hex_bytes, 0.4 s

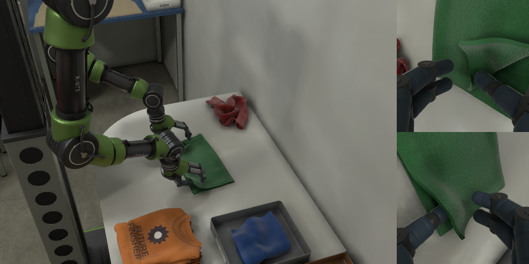R -1 1113 1038, 62 74 26, 75 -66 7, 22, tips 0 -20 146, 12 18 147, -12 19 147. L -52 1113 1249, 66 74 14, -65 66 -38, 23, tips 0 22 145, 12 -19 147, -12 -19 146. Base. Camera 1152, 0 65 76, 100 0 0

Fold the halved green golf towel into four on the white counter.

7FC7506D580D7F87FED388008008008008008008008008007EB8E56A77F18007FCD1B8007EE805800800800800800800800800800
